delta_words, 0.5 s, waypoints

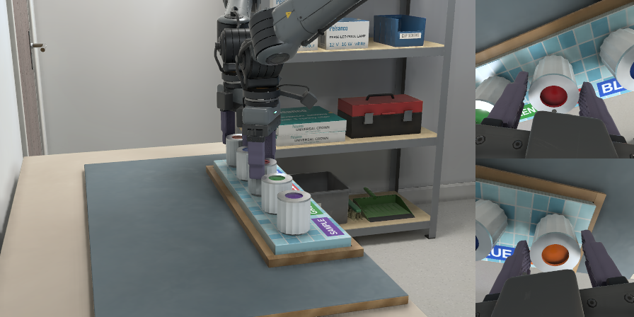R -2 376 1380, 0 100 1, -59 -1 81, 64. L 44 376 1196, 1 100 0, 31 -1 95, 65. Base. Camera 474, 0 29 96, 100 1 0

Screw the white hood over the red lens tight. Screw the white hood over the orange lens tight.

R away 1 ccw 60 L right 0 tipnear 1 ccw 64
